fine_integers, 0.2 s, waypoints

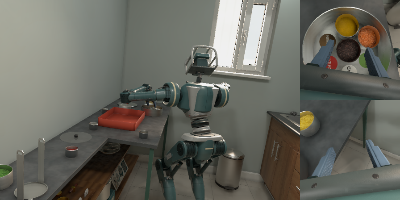R 495 -122 159, 76 10 -64, 14 -99 1, 64. L 459 182 81, 36 -46 -81, -78 -62 1, 64. Base. Camera -1479 960 545, 91 -36 -20, -34 -93 10
49520,-12181,15877,-27876,-1972,-13142,6383,45943,18242,8122,24833,-11944,7989,6400,0,0,0

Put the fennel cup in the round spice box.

49513,-12181,15878,-27875,-1971,-13140,6383,46085,20660,10500,24792,-12690,7270,6800,-19,8,1
